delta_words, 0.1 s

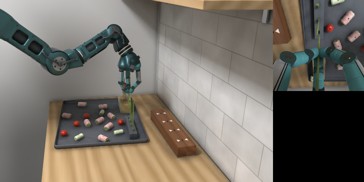R -26 423 1159, 0 100 0, -93 0 36, 0, tips 0 -8 152, 7 4 152, -6 4 152. Base. Camera 587, 0 35 94, 100 -1 0

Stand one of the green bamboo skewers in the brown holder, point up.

R right 2 up 2 open 1t500505497i493496496m507496496 B500500500
